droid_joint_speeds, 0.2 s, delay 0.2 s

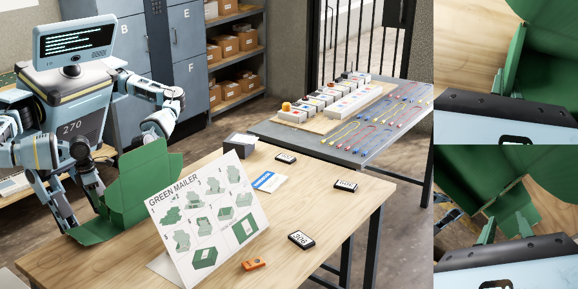R joints 117 58 -95 111 -95 81 -6, 496 -283 117, 11 3 -99, 86 -51 8, 42. L joints 107 12 -100 91 -123 72 80, 551 -7 24, 40 -5 -91, -12 -99 1, 10. Torso joints 409. Base. Camera 1739 -1175 1021, -55 71 -44, 81 59 -5

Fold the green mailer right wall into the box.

[-0.22, 0.53, 0.00, 0.21, -0.44, -0.48, 1.07, 0.84, 0.00, 0.00, -0.01, -0.01, 0.01, -0.01, 0.00, 0.93, 0.001, 0.000, 0.000, 0.00]
